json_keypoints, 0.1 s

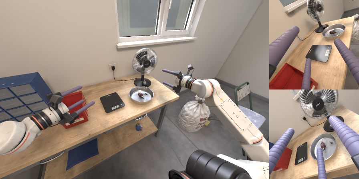R 520 -500 1172, 99 4 -15, 6 -99 16, 95. L 551 26 1159, 56 -82 -12, -82 -53 -21, 96. Camera 130 -41 1464, 71 -37 -60, -46 -89 0
{"right": {"points": [401.0, -504.6, 1190.2, 515.9, -443.2, 1162.8, 523.2, -556.6, 1180.7]}, "left": {"points": [484.8, 124.5, 1172.4, 503.7, -4.8, 1146.3, 599.2, 56.3, 1170.8]}}

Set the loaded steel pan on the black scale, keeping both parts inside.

{"right": {"points": [423.2, -512.7, 1179.1, 533.5, -452.1, 1141.4, 546.1, -556.0, 1162.9]}, "left": {"points": [492.2, 79.1, 1162.6, 519.3, -46.4, 1134.1, 606.4, 14.7, 1152.0]}}
